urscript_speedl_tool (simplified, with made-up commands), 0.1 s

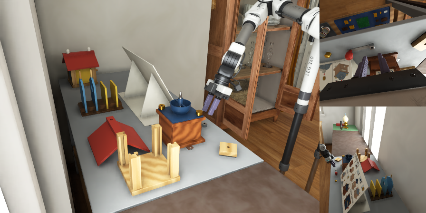R 204 454 938, -38 91 -18, 44 0 -90, 30. Base. Camera 1288, 0 42 91, 100 0 0

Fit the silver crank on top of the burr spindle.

speedl(in_tool([0.028, 0.012, 0.107, 0.00, 0.00, 0.00]), a=5)
rq_move(163)
set_base([0.000, 0.000, 0.00])
